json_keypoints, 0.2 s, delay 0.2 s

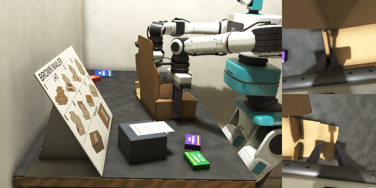R 499 -60 908, 5 -20 -98, 20 -96 21, 47. L 429 282 873, 0 0 -100, 21 -98 0, 9. Camera 624 1323 1282, -6 -95 -30, -100 4 4
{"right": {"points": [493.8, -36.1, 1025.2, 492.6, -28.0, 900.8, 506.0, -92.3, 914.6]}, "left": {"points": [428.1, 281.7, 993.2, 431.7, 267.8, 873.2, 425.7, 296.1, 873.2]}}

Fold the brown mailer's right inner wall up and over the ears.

{"right": {"points": [506.3, -96.5, 1002.4, 499.2, -58.7, 884.0, 512.5, -123.0, 881.0]}, "left": {"points": [427.3, 282.3, 983.3, 429.9, 272.5, 863.3, 425.8, 292.1, 863.3]}}
